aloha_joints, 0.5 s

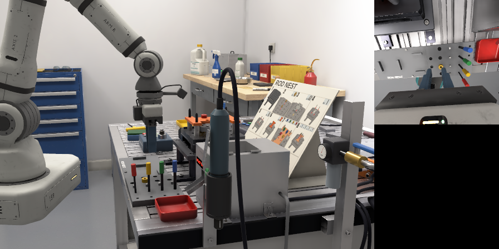R joints -4 8 129 1 43 -16, 433 28 911, 0 1 -100, 34 -94 -1, 24. Torso joints 419. Camera 627 -976 1190, -9 97 -21, 100 9 -1
[-0.070, 0.140, 2.252, 0.012, 0.745, -0.281, 0.22, 0.419]

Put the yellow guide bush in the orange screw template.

[-0.019, 0.244, 2.357, 0.008, 0.538, -0.330, 0.22, 0.419]
